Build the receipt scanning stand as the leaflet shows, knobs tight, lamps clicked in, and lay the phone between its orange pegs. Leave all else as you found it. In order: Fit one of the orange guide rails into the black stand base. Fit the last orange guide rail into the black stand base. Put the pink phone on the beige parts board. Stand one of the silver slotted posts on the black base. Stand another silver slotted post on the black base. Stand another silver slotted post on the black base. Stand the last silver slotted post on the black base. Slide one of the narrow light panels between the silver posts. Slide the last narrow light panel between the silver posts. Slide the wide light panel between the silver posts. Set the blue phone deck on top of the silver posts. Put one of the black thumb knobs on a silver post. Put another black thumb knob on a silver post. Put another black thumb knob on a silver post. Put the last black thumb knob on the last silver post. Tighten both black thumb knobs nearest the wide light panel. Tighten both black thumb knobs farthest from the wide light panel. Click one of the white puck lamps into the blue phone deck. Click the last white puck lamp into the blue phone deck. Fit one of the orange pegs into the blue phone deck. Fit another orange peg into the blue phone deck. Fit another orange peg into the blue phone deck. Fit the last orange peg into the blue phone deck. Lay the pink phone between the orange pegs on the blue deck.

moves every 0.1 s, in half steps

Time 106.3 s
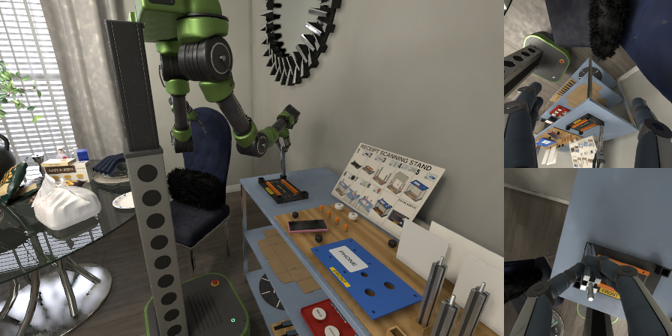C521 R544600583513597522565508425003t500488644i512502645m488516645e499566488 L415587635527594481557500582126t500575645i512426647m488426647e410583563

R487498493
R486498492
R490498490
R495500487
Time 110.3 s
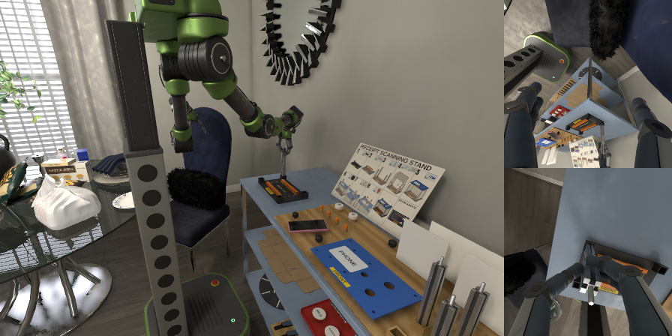C521 R547606589504600504565500424011t500484644i512506645m488520646e508551502 L415587635527594481557500582126t500575645i512426647m488426647e410583563

Rt500486501i500522502m500513501
Rt500491501i500517501m500507501
Rm500500501
Rt500499500m500497500
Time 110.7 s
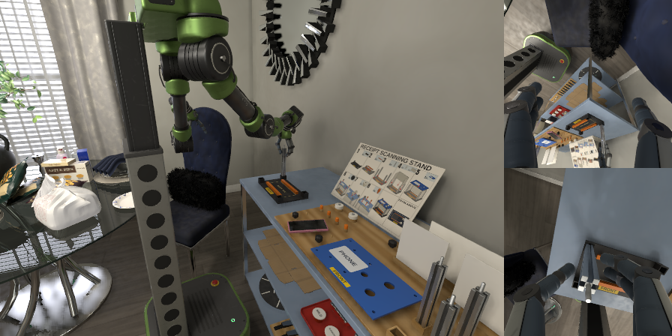C521 R547606589504600504565501424039t500472645i512527646m488530647e508551502 L415587635527594481557500582126t500575645i512426647m488426647e410583563

hold
hold
R498464496t500502500i500498500m500498500
R501430493t500506499i500496499m500496499
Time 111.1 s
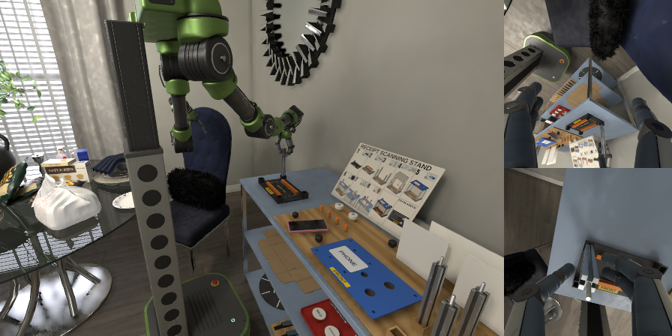C521 R547605589504600504565501424037t500472645i512527646m488527647e508551502 L415587635527594481557500582126t500575645i512426647m488426647e410583563

R505394477500504500500t500502500i500498500m500498500
R510384454500508500500t500499500i500501500m500500501
R514402417500516500500m500501501
R522432386499522501500m500501500
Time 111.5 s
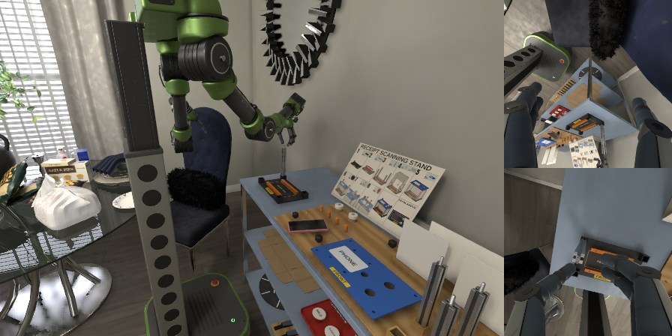C521 R549588582504600504561501421036t500473645i512526646m488526647e508553499 L415587635527594481557500582126t500575645i512426647m488426647e410583563

R528464359499526501500
R532482349499528501500
R532494343499530501500
R532498343499530501500
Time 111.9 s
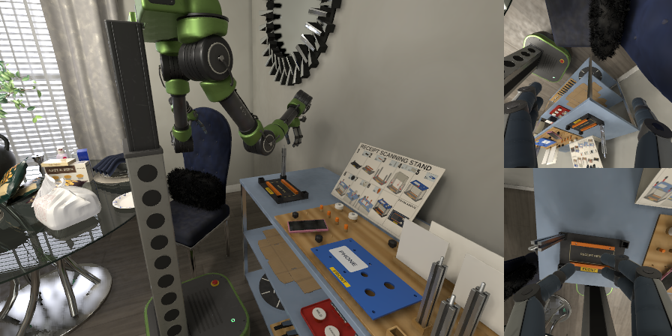C521 R554585560504600504549501413037t500473645i512527646m488527647e507564487 L415587635527594481557500582126t500575645i512426647m488426647e410583563

R532500343499530501500
R533500345497530500500
R532500343496530502500
R532500343497530503500
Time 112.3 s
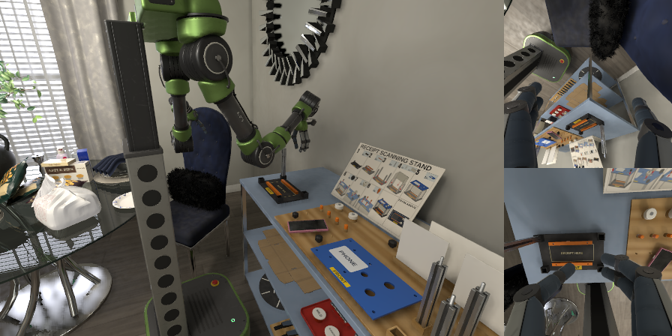C521 R559585536504600502535501406037t500473645i512527646m488527647e504572473 L415587635527594481557500582126t500575645i512426647m488426647e410583563

R532500343499528501500
R533500345499528501500
R533500345499528501500
R533500345499530501500
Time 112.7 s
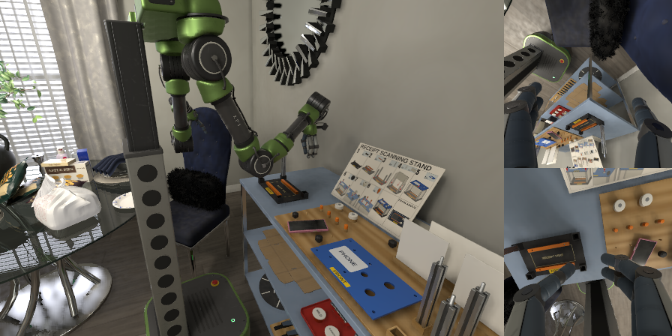C521 R564585513504600502520501402037t500473645i512527646m488527647e502576462 L415587635527594481557500582126t500575645i512426647m488426647e410583563

R533500345499530501500
R530500345499530501500
R530498345500530500500
R530498345503532497500
